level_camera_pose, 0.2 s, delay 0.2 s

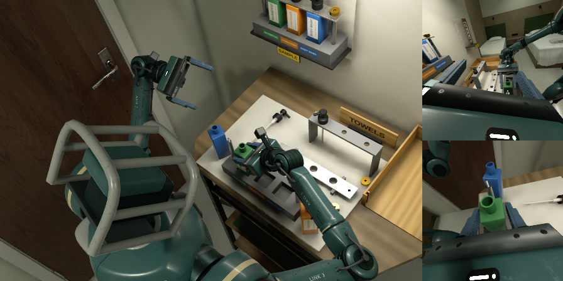R -117 1064 709, -63 53 57, 67 0 74, 56. L -209 863 818, 85 7 -52, -50 40 -77, 110. Base. Camera 1203, -16 80 58, 98 20 0
R471766427437553557567500574056 L448716455585507448450540423110 B500500500

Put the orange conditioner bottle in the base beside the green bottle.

R479754419437553557567500574050
